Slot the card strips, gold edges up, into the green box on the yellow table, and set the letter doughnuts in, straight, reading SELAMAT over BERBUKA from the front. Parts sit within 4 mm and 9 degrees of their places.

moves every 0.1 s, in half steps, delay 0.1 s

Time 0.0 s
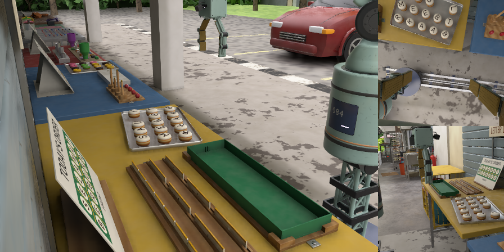C521 R528567661500600500459500591176e591390625

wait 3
Re505504497
R500498500e511508494
Re512510492
Re515512492
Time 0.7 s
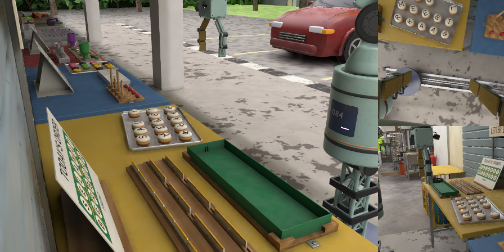C521 R528567661500600500459500591176e592390624

Re515516492
Re516518490
Re518518489
Re520522489
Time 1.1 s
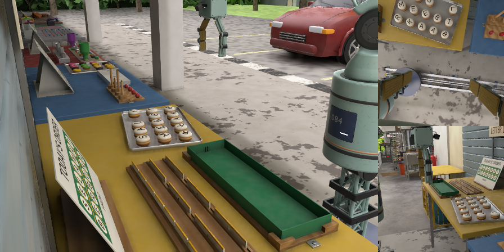C521 R528567661500600500459500591176e596394622

Re522524487
Re522526487
Re522526487
Re520528489
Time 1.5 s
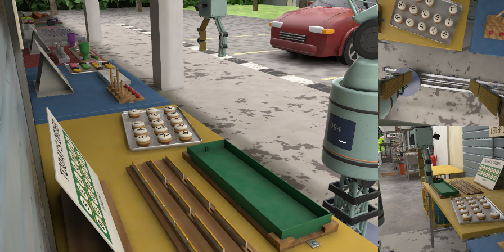C521 R528567661500600500459500591176e601399619

Re520528489
Re520528489
Re520530489
Re520530489
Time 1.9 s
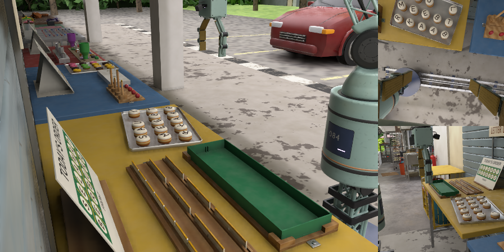C521 R528567661500600500459500591176e605404617

Re519530490
Re518530489
Re518532489
Re518532489
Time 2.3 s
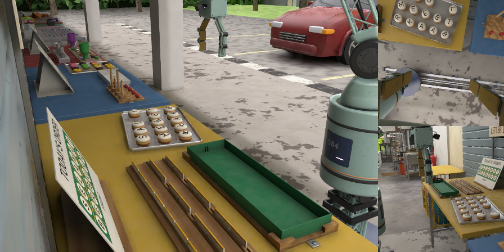C521 R528567661500600500459500591176e610411614

Re516532490
R500502500e515532492
Re515530492
Re511524494
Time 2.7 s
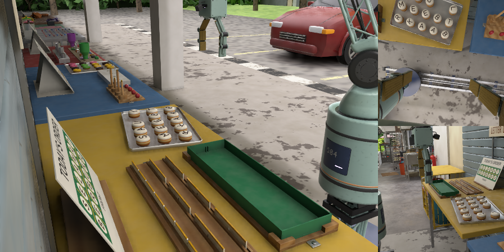C521 R528567661500600500459500591176e614418612

Re507520495
Re504516498
hold
R500502500e501508498
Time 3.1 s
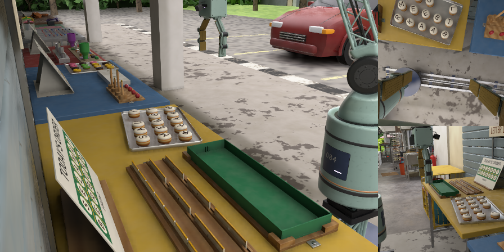C521 R528567661500600500459500591176e616422610

hold
hold
hold
hold
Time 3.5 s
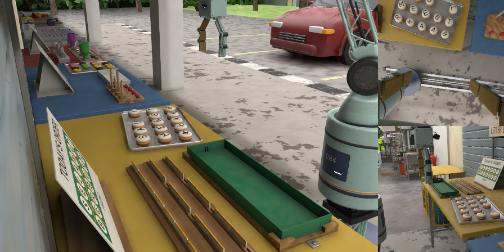C521 R528567661500600500459500591176e617423610

R498502493500502500460
R494504482500504500460
R488508455500510500460
R483514432500516500460
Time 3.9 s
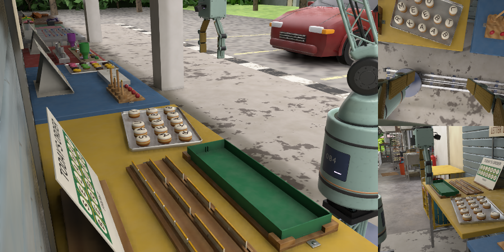C521 R527568658500600500461500592156e616423610

R478520409500518500460
R473522400500522500460
R473522394499524502460
R473524394497522500460
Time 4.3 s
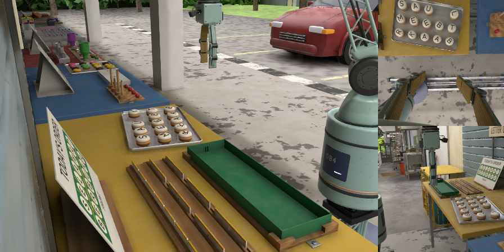C521 R522572638501600502476499597098e614423602

R473524394496522502460
R471524393496522502460
R474522393496522502460
R471524393496524502472
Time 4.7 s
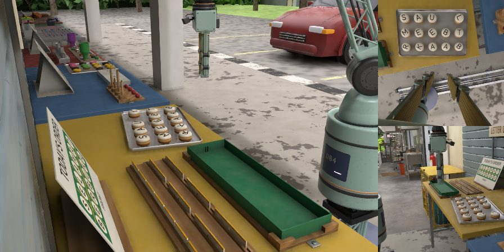C521 R516577615501600502493498600041e610423594

R472526396496524502500
R473524394493522502500
R473524394493522502500
R472524396496524502500
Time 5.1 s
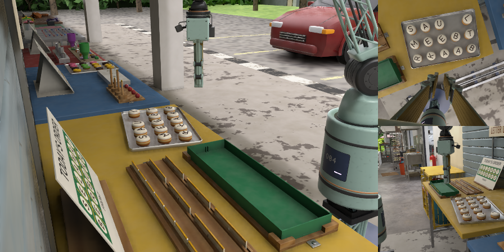C521 R510582592501600502511498599020e604425585

R470526394496524502500
R471524393496524502500
R473524394496522502500
R471526393495522503500
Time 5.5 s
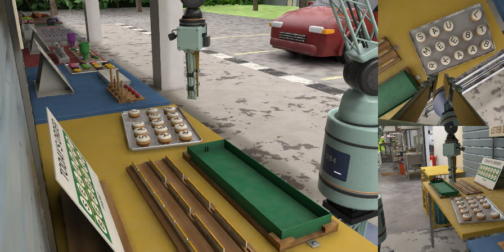C521 R504587569501600502529497596020e596429575

R473524394493524502500
R473524394494524500500
R470524394496522502500
R473524394496522502500
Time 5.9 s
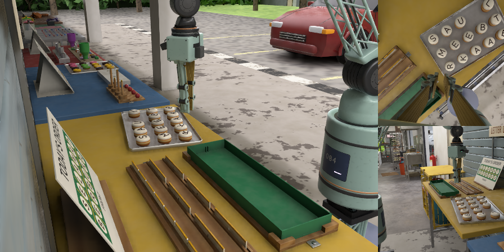C521 R498593545501600502546498589020e589434564

R473524394496524502500
R470526394496524502500
R470526394496522502500
R471524393495522503500
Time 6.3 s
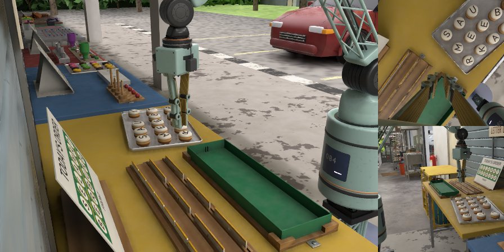C521 R492598522501600502561498579020e581440552

R471526393495524503500
R472524396496524502500
R470526394497522503500
R470526394497522503500
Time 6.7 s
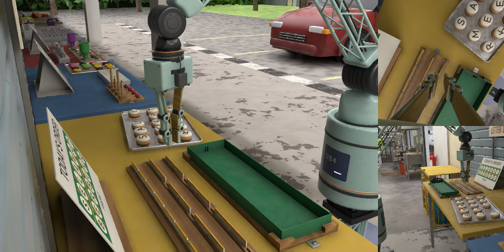C521 R486603499501600502574498567020e574449539

R471524393496524502500
R470526394496524502500
R472524396496522505500
R472522401496520505500
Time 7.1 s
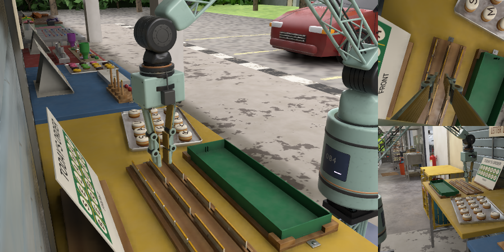C521 R480608476501600502585498553020e568460525

R476518418496518502500
R480516440496514502500
R488512465
R496508486496502502500
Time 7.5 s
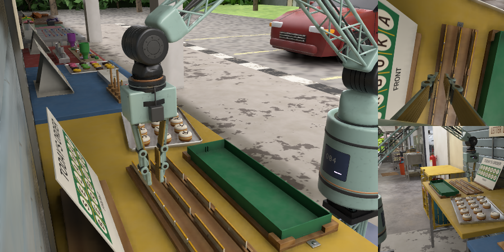C521 R476612460501600502591498542020e563470514

hold
hold
hold
R499500502499500502500
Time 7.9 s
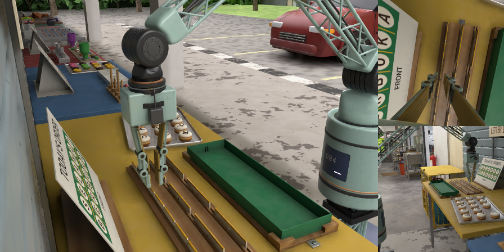C521 R475612459501600500591499542020e563471513

hold
R500500500
R500502500
R500512500
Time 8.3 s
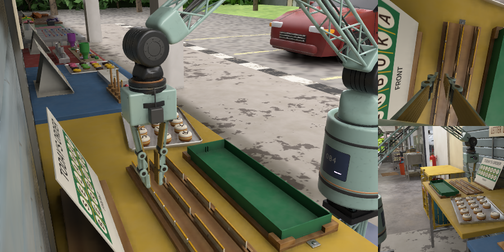C521 R475612459500600500591500541020e563471513

R497524500
R497530500
R499530502
R500524500
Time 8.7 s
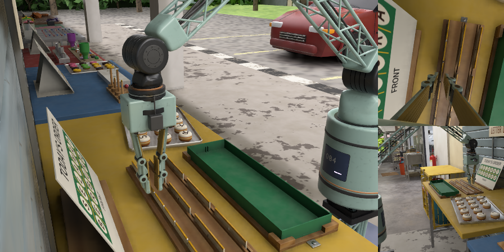C521 R475617459500600500591500541020e562473513

R500516500
R500506500
R500502500
R498502499
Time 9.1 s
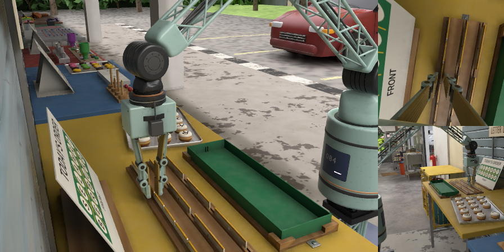C521 R475620459500600500591500541020e561474512

hold
R500500500500502500480
hold
R500500500500500500500
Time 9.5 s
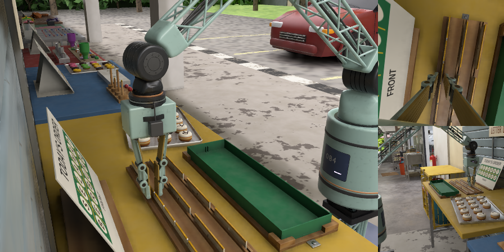C521 R475621459500600500591500541016e560474512

hold
hold
hold
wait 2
R500484500
